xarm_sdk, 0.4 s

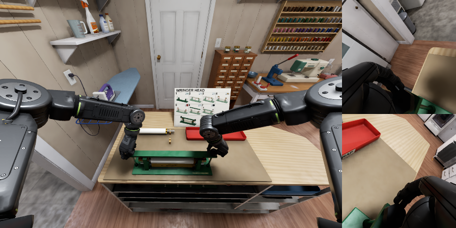R 449 -208 167, 0 15 -99, 0 -99 -15, 40, tips 13 13 104, 20 65 105, 6 66 105, -8 33 55, -18 33 50. L 449 202 166, 13 -7 -99, 87 -48 15, 41, tips 12 -12 104, 20 -66 106, 5 -66 106, -8 -34 56, -18 -33 50. Base. Camera 140 1 669, 76 1 -65, 1 -100 0
right.set_servo_cartesian([448.8, -208.4, 167.1, -171.4, -0.1, -0.3])
right.set_gripper_position(427)
right.move_thumb(12.8, 12.6, 104.1)
right.move_index(19.7, 65.5, 105.3)
right.move_middle(5.6, 66.0, 105.3)
right.move_ring(-8.4, 33.5, 55.3)
right.move_little(-17.6, 33.1, 49.8)
left.set_servo_cartesian([448.6, 202.1, 166.5, 171.6, 0.1, 61.0])
left.set_gripper_position(430)
left.move_thumb(12.2, -12.5, 104.4)
left.move_index(19.7, -66.0, 105.5)
left.move_middle(4.8, -65.7, 105.7)
left.move_ring(-8.5, -34.1, 55.5)
left.move_little(-18.2, -33.1, 50.0)
base.move(0.0, 0.0, 0.0)

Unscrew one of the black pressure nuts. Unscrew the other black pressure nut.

right.set_gripper_position(318)
right.move_thumb(12.8, 17.6, 104.1)
right.move_index(19.7, 60.4, 105.3)
right.move_middle(5.6, 61.0, 105.3)
right.move_ring(-8.4, 33.5, 55.4)
right.move_little(-18.1, 33.1, 49.3)
left.set_servo_cartesian([448.9, 202.0, 166.9, 171.6, 0.1, 61.0])
left.set_gripper_position(313)
left.move_thumb(12.2, -17.5, 104.4)
left.move_index(19.7, -61.0, 105.5)
left.move_middle(4.8, -59.7, 105.7)
left.move_ring(-8.5, -34.1, 55.7)
left.move_little(-18.1, -33.1, 50.1)
base.move(0.2, -0.1, 0.0)
